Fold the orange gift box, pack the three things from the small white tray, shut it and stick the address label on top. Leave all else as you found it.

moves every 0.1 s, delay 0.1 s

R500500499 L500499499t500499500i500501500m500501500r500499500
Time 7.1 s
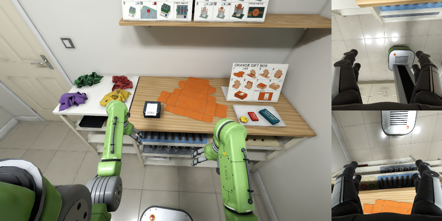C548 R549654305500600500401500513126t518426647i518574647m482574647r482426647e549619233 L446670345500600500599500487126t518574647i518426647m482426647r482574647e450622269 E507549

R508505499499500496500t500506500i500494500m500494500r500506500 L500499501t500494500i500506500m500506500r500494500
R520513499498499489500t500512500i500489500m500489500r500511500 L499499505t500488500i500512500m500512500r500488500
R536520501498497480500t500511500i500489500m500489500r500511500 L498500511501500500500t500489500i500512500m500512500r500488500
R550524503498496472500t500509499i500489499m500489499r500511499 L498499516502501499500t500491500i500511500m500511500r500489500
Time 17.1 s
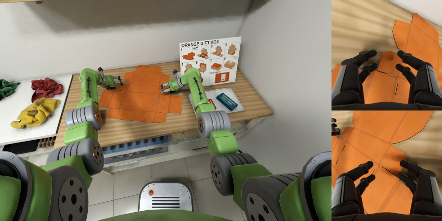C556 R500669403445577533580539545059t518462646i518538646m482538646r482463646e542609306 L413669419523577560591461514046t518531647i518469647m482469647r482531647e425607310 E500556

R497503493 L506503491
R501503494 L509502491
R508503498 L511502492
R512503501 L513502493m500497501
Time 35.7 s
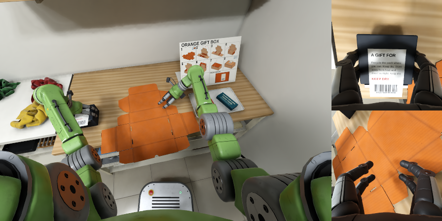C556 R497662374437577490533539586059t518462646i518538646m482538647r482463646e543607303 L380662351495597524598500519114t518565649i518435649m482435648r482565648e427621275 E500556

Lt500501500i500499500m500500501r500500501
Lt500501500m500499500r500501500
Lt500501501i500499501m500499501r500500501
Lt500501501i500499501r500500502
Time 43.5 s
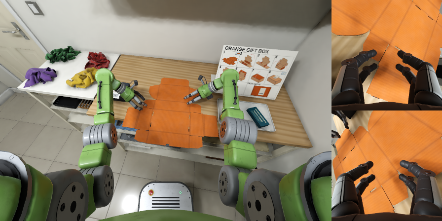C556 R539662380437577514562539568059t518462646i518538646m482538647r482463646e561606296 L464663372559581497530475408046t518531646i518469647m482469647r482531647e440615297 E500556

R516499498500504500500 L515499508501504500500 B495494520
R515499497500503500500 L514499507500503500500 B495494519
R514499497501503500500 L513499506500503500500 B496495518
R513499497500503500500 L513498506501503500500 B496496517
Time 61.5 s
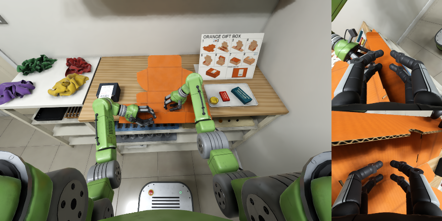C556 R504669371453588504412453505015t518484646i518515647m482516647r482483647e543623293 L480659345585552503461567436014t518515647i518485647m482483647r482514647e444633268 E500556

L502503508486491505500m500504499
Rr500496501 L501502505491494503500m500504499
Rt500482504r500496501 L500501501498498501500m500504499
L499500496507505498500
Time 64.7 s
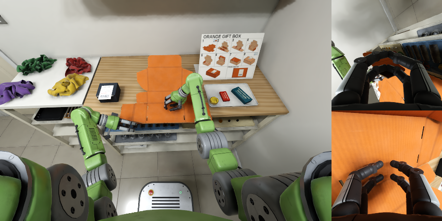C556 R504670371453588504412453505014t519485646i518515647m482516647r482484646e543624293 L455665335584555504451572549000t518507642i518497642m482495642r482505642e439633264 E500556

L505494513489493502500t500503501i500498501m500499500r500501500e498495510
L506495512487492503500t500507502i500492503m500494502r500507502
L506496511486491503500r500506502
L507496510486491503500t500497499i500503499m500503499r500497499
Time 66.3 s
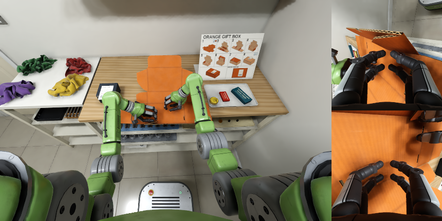C556 R504670371453588504412453505014t518486646i518515647m482516647r482484647e542624293 L483667349574568501432574499005t518513643i518492644m482490644r482510644e446633272 E500556

L491492510t500469481i500540467m500541468r500459468
L482484521t500474484i500534473m500536473r500464473
L479477524r500464473
L480473521t500474484i500535474m500536474
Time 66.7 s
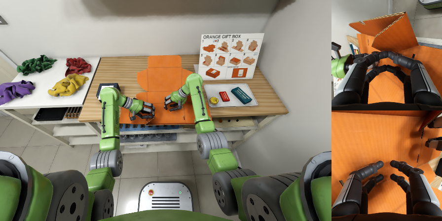C556 R504670371453588504412453505014t518486646i518515647m482516647r482484646e543624293 L478661356574567501433574499000t518506642i518497641m482495641r482504641e444629280 E500556

L481469517t500477486i500532477m500533476r500467476
L481469514500499500500t500483490i500525483m500526483r500474483
L477478509498491499500t500490494i500518490m500518490r500482490
L472487505496482498500t500496498i500509496m500509496r500490496
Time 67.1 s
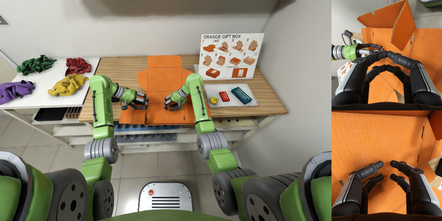C556 R504670371453588504412453505014t518486646i518515647m482516647r482484646e542624292 L467649362574566507434575491000t518507642i518497642m482495642r482505642e439622285 E500556

Rr500494502 L471492502495477497500t500503501i500499501m500500501r500500501
L472493502495476497500t500507502i500493503m500494502r500506502
L475497506494476497500i500493503r500506502
L479500511495476498500t500497499i500503499m500504498r500496498
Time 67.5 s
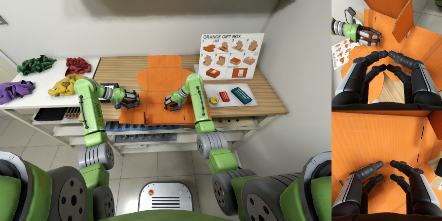C556 R504670371453588504412453505014t518485646i518515647m482516647r482484647e543624293 L457646364572565525443576467005t518513644i518492644m482491644r482509644e437624279 E500556

L483504515496476499500t500481491i500524485m500524485r500476485
L485506517496476499500t500470481i500539469m500539470r500461469
L487506518496476499500t500474482i500535470m500536471r500464470
L487507518496476499500t500480487i500528479m500528479r500471479
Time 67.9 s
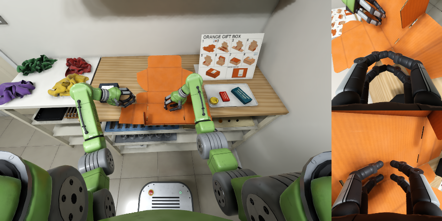C556 R504670371453588504412453505014t518486646i518515647m482516647r482484647e543624293 L449648372562566544460574445000t518506642i518497641m482496641r482505641e438627275 E500556

L487507517496476499500t500487492i500520487m500520487r500479487
L488507518497476499500t500494496i500512493m500512493r500488493
L489509521497477499500t500501500i500502499m500503499r500497499
L491513524496479499500t500507502i500492503m500493503r500507503
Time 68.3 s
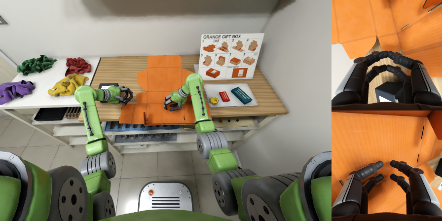C556 R504670371453588504412453505014t518486646i518515647m482516647r482484647e543624293 L443652380545568558483571431000t518508642i518497642m482495641r482506642e439629274 E500556

L495521530496482500500t500507502i500491504m500492503r500507503
L498529537496486501500
L500534540495488501500t500489495i500515492m500515492r500485492e501499528
Rt500486503e500501498 L501531537495490501500t500474486i500534476m500534477r500466477e501497530
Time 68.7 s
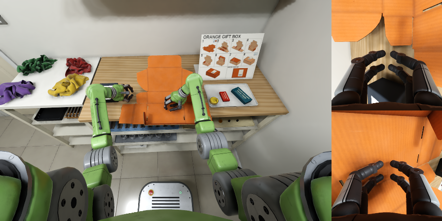C556 R504669371453588504412453505014t518486646i518515647m482516647r482484647e543624293 L441662395533572562499565424005t518513643i518492644m482490643r482509643e440628282 E500556

L505520523497499501500t500469481i500540467m500540469r500460468
L508507509500510501500t500477486i500531476m500532476r500468476
Rt500486504 L510502500501515500500t501484491i500523485m500524485r500476485
L510500499501516499500t501491495i500515491m500516491r500484491
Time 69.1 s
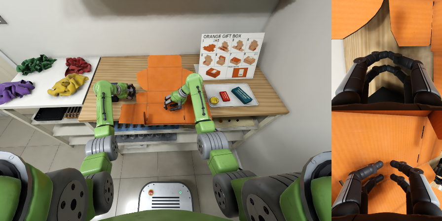C556 R504669371453588504412453505014t519485645i518515647m482516647r482484646e543623292 L444668400537573557492564423000t518507641i518497641m482495640r482505641e438626290 E500556

L510501500501516499500t500497498i500506497m500507497r500493497
L510501500501517500500t500504502i500497502m500498502r500502502
L509500500501517500500t500508503i500491505m500492504r500508504
Rr500493503 L509500500501516499500i500492504r500507503
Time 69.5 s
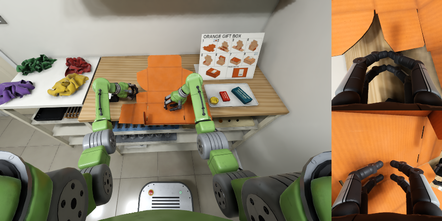C556 R504669371453588504412453505014t519485645i518515647m482516647r482484646e543623292 L448668400550572548475565428001t518511643i518494643m482492643r482508643e436622296 E500556

Rt500486505 L510500500500516499500t500498499i500503499m500504498r500496498
L509501499500515500500t500481491i500526484m500526485r500474485
L506500492500510500500t500469481i500540468m500540469r500460469
L503499483
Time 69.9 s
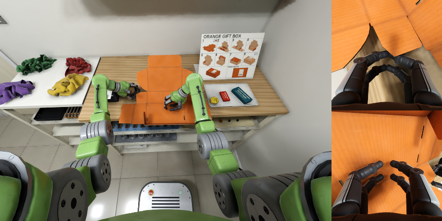C556 R504669370453588504412453505014t519485646i518515647m482516647r482484647e543623292 L452668398559571537462566435000t518507642i518498641m482495641r482505641e434618301 E500556

L500494480500503500500t500481488i500527480m500528480r500472479
R501510496499500500500 L499491480500504500500t500487492i500519488m500520488r500480487
Rt500487504 L500490481499504499500t500494497i500510495m500512494r500488494
Rr500493502 L503492481499502497500t500491496i500513493m500515493r500485493
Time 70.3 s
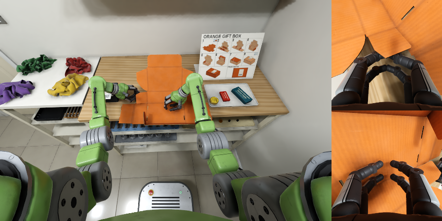C556 R504669371453588504412453505014t519485646i518515647m482516647r482484647e543623292 L451665390561571534459566437000t518508642i518497641m482495641r482505641e435621295 E500556

L508496482498498493500t500480488i500528480m500529480r500470480
L513501482497494491500t500479488m500530480
L516503482497492489500t500484492i500522487m500524487r500476486
L516503484497493489500t500487495i500518491m500520491r500480491
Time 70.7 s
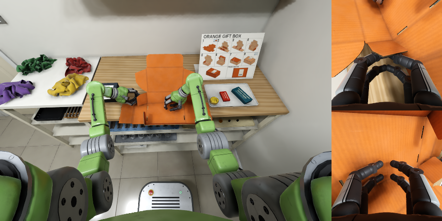C556 R505669371453588504412453505014t519485646i518515647m482516647r482484647e543623292 L456665383566565537472568432000t518507642i518497641m482495641r482505642e437626286 E500556

L510502490498496493500t500489496i500516492m500518492r500482492
Li500516492
Li500516492m500517491r500482491
Lt500490496i500515493m500517492r500483492
